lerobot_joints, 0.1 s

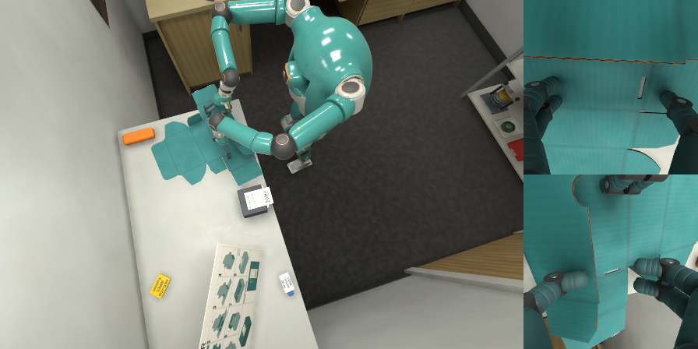R joints 94 46 -81 107 59 -76 83, 524 -62 61, 47 3 -88, 88 7 47, 45, tips 0 -32 129, 12 31 131, -12 31 131. L joints 96 40 -87 78 91 -74 -28, 549 91 19, 6 0 -100, -7 100 -1, 112, tips 0 65 146, 12 -63 147, -12 -64 147. Torso joints 469. Base. Camera 552 620 1145, -10 -27 -96, -92 39 -1
{"right_j1.pos": 93.6, "right_j2.pos": 45.8, "right_j3.pos": -81.1, "right_j4.pos": 107.4, "right_j5.pos": 59.5, "right_j6.pos": -75.9, "right_j7.pos": 82.5, "right_grip.pos": 36, "right_thumb_x.pos": 0.0, "right_thumb_y.pos": -31.6, "right_thumb_z.pos": 129.2, "right_index_x.pos": 11.5, "right_index_y.pos": 30.7, "right_index_z.pos": 130.6, "right_middle_x.pos": -11.5, "right_middle_y.pos": 30.9, "right_middle_z.pos": 130.9, "left_j1.pos": 96.4, "left_j2.pos": 40.3, "left_j3.pos": -86.8, "left_j4.pos": 78.0, "left_j5.pos": 91.3, "left_j6.pos": -73.9, "left_j7.pos": -28.0, "left_grip.pos": 89, "left_thumb_x.pos": 0.0, "left_thumb_y.pos": 65.0, "left_thumb_z.pos": 145.6, "left_index_x.pos": 11.5, "left_index_y.pos": -63.2, "left_index_z.pos": 146.7, "left_middle_x.pos": -11.5, "left_middle_y.pos": -64.2, "left_middle_z.pos": 146.8, "t1.pos": 468.5, "forward.pos": 0.0, "left.pos": 0.0, "turn_left.pos": 0.0}

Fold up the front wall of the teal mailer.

{"right_j1.pos": 93.6, "right_j2.pos": 45.6, "right_j3.pos": -81.2, "right_j4.pos": 106.7, "right_j5.pos": 59.0, "right_j6.pos": -75.7, "right_j7.pos": 82.5, "right_grip.pos": 37, "right_thumb_x.pos": 0.0, "right_thumb_y.pos": -32.5, "right_thumb_z.pos": 131.3, "right_index_x.pos": 11.5, "right_index_y.pos": 30.0, "right_index_z.pos": 130.6, "right_middle_x.pos": -11.5, "right_middle_y.pos": 30.6, "right_middle_z.pos": 130.9, "left_j1.pos": 95.6, "left_j2.pos": 39.8, "left_j3.pos": -87.5, "left_j4.pos": 77.6, "left_j5.pos": 90.5, "left_j6.pos": -73.1, "left_j7.pos": -28.3, "left_grip.pos": 93, "left_thumb_x.pos": 0.0, "left_thumb_y.pos": 68.8, "left_thumb_z.pos": 144.7, "left_index_x.pos": 11.5, "left_index_y.pos": -67.2, "left_index_z.pos": 146.0, "left_middle_x.pos": -11.5, "left_middle_y.pos": -64.1, "left_middle_z.pos": 146.9, "t1.pos": 467.2, "forward.pos": -0.1, "left.pos": 0.0, "turn_left.pos": 0.0}
